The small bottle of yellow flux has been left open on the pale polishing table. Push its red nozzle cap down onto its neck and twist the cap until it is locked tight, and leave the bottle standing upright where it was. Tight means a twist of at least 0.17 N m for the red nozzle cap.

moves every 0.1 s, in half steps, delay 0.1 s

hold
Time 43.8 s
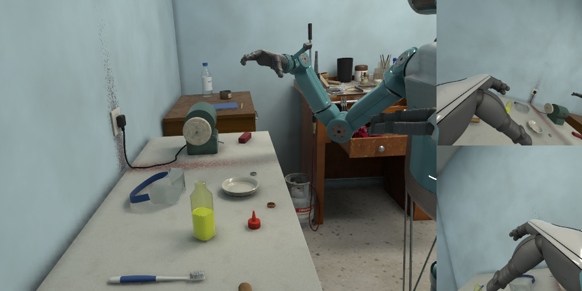C518 R530530525471524407412456516096t515488623i521606624m504606625e603591553 L567542378478533592596525515096t515512623i523395624m506394625e643592346

hold
Li501500500
L500500500i502500500m501500500
R500500500 Lm502500500
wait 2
Li501500500
hold
Li500502501
R495506489499502499500t500506501i500494501m500494500 L488504511497500500500t500495501i500509501m500506500
R485518470497504497500t500511501i500489501m500488500 L473512529492500500500t500489501i500514501m500512500
R474530450496506496500t500507502i500496501m500496500 L454522547484498501500t500488501i500512500m500512500
R466540436496508496500t500516502i500490501m500494500 L438530562480498502500t500487500i500510500m500512500
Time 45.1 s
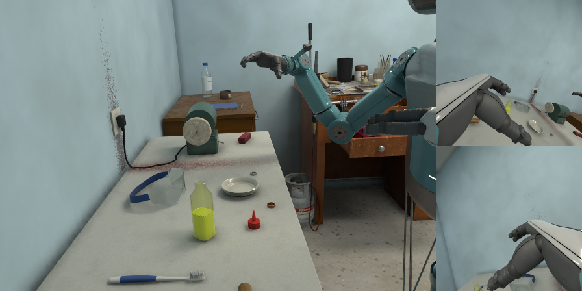C518 R528531522470523408411457518090t515494624i521599626m504600625e603592552 L565543381478535591596525514089t515506624i524404626m506400625e642591345

R462546429494510494500t500503500i500497500 L432534571477498502500t500488500i500511500m500512500
R460546427494510494500t500506500i500495500 L429536574474496502500t500488500i500510500m500512500
R460546427495510491500t501517500i500489501m500493500e507522452 L431538572473496501500t500495500i500501500m500502500
R460548427495510491500t500496499i500501500m500499500e509518466 L431540572472496502500t501485499i500506499m500506499e431464480
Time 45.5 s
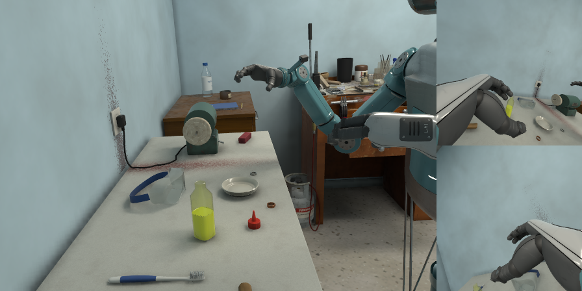C518 R521540508465521409411462525075t515503626i521592626m504595625e603597541 L551550395476549584595528511059t515491624i524418626m506416625e635586340

R462550429493512493500i500505499m500502500e512514480 L431544572472496502500t500497500i500502500m501504500e419474494
R462552429493512493500m500503500e510510490 L431546572470496504500t500493499i500505499m500506499e411486514
R463552430493512493500e504504490 L432548571467496504500t499504500i500499500m500501500e406500532
R463552430493512490500e499504482 L435550571466496502500e406512552
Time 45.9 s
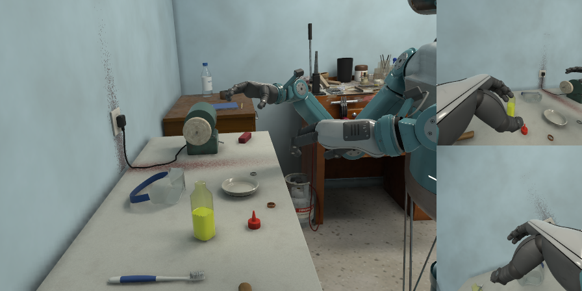C518 R512550493459519411411468534078t515501625i521593626m504594625e605600536 L537560409474565572595531506046t516482624i524422625m506421625e619580339

R463554430493514490500e495504472 L439554567465496504500
R462554431492514491500e494504462 L442558564463496502500
R464558434492514491500e494506453 L449560557462496504500
R463560436492516489500e494504445 L457560550462496504500
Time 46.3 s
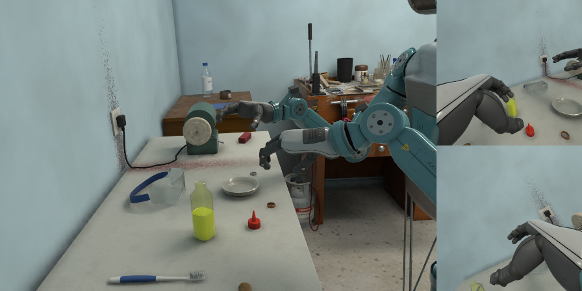C518 R504561479452517414413476543080t515499625i521594626m504594625e604601531 L525572422471580553594533501050t515486624i524421625m506421625e601583350

R464562437492518489500e494502439 L465560542462496504500
R464564440490518487500e497500433 L472560535460496502500
R467564448490518487500e500500434 L480558528463496502500
R471560456490518487500e501498435 L487552518469496502500
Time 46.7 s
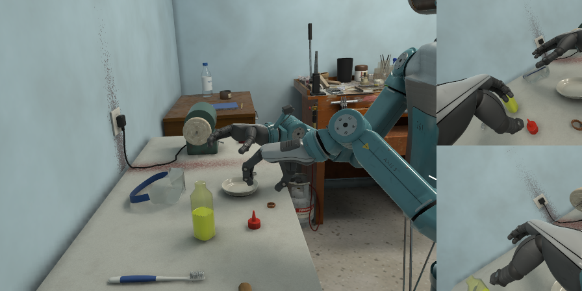C518 R496574466444516419417486554080t515499625i521594626m504594625e603602518 L517585430469591528594534494050t515486624i524421625m506421625e592585362

R479550467493516490500e502496448 L494542511476498501500
R488534479493512493500e504496463 L497528506484500501500
R495520491496508496500e503498480 L500516503490500501500
Re502500493
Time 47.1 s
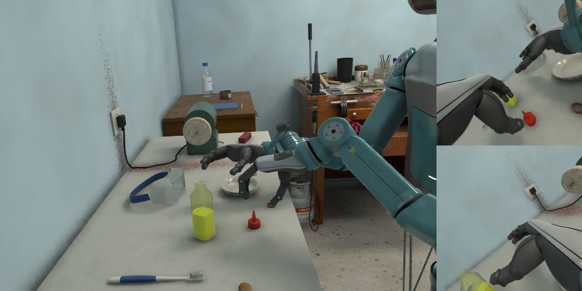C518 R491584459437516424423495564080t515499625i521594626m504594625e604601508 L515594432467594511593534489050t515486624i524421625m506421625e589586367

hold
hold
L493504501499500493500t500497500i500503500m500503500
L487510504496500484500t500496500i500501500m500501500
